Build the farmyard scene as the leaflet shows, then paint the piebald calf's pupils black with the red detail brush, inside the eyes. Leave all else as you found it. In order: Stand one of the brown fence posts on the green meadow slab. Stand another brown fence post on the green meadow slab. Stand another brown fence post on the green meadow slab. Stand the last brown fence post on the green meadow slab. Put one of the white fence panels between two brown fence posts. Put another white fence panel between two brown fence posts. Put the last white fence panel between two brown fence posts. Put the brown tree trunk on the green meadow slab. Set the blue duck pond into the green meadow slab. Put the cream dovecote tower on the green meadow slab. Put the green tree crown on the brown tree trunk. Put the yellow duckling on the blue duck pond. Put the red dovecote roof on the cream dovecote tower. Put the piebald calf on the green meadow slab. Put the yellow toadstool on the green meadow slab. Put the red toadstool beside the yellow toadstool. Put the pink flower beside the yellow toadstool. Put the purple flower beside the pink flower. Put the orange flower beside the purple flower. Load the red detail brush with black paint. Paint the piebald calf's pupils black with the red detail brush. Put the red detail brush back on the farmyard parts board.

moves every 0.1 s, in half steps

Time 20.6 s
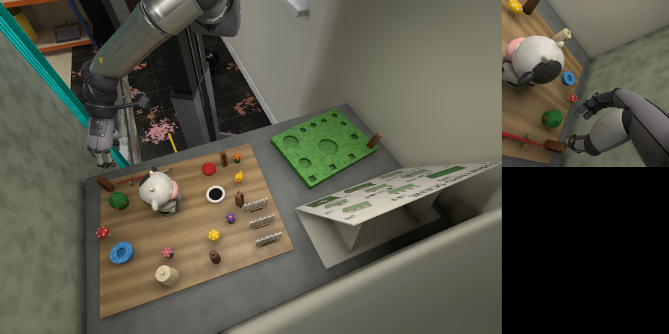C558 R410626337476597507493506400035t513516605i520563605m505564605r492534555e482540369

R392578497493512512500
R398588499493510512500e432604457
R410596500493510512500e435608467
R424596501494508511500
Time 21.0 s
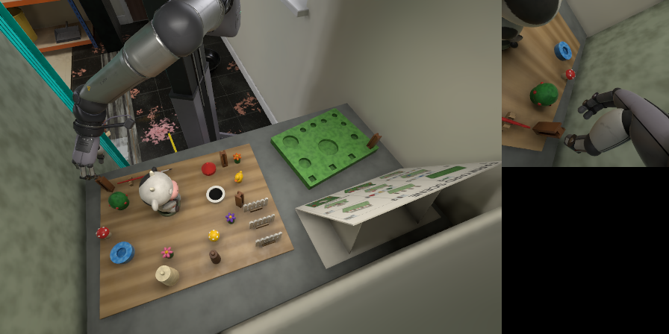C558 R392642336470595506486502401035t513516605i520563605m505564605r492534555e469557362

R454570501495506506500
R479536502
hold
hold
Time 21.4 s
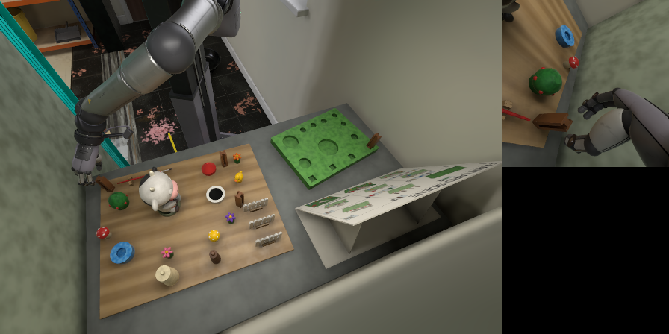C558 R387649336468595505485500401035t513516605i520563605m505564605r492534555e464565360

hold
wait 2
R503498502
R506498502
hold
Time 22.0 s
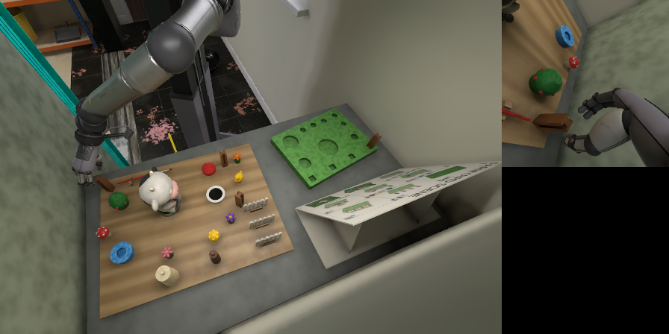C558 R387649336468595505485500401035t513516605i520563605m505564605r492534555e464565360

R504498501
hold
hold
R503520500500494500500
R504540501499486502500
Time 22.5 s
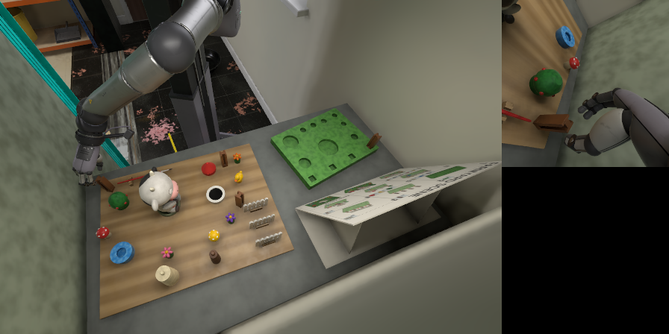C558 R388650336468595505485500401035t513516605i520563605m505564605r492534555e463566360

R504546501
R503534500
R502518501500498500500
hold
